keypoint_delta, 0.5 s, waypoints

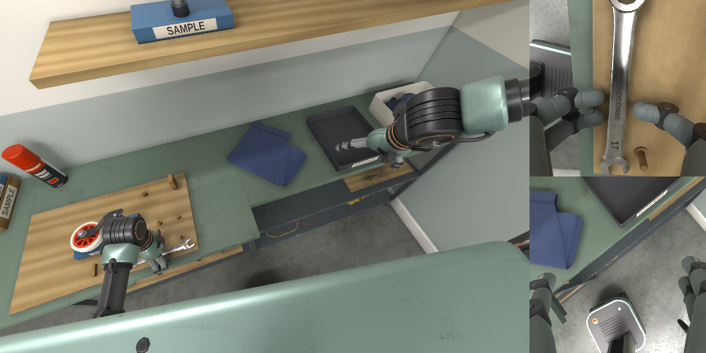R 272 447 349, 5 91 41, 96 7 -27, 126, tips 0 -75 146, 12 74 147, -12 74 147. L -337 744 164, 0 100 0, -36 0 93, 26, tips 0 23 130, 12 -21 131, -12 -21 131. Base. Camera 1574, 0 85 53, 100 0 0

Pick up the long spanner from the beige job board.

R500500500 L500501500505499488496499512t500493500i500507500m500507500 B500500500
